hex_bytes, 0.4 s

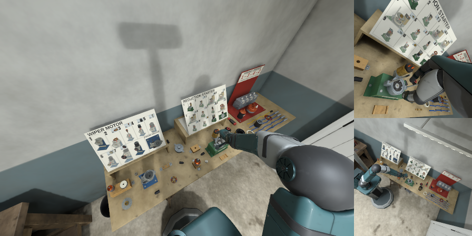R 303 701 391, 18 98 2, -3 -1 100, 15, tips 15 26 125, 16 68 126, 6 43 74. Base. Head 62 50. Camera 961, 0 77 64, 100 0 0

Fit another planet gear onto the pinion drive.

83F7787F8843A0FAF4D6F800800800800800800800800800800800800800800
